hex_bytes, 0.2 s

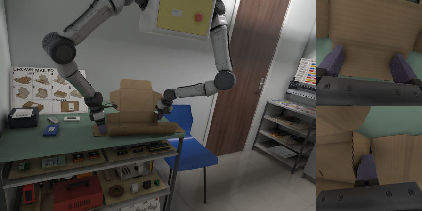R 64 454 1145, -31 95 9, 90 26 34, 0. L -256 492 991, 29 95 10, 34 0 -94, 94. Base. Camera 1332, 4 31 95, 99 -13 0

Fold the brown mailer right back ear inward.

83C6D089A6B686A7D3FF1800800800800800800000800800800
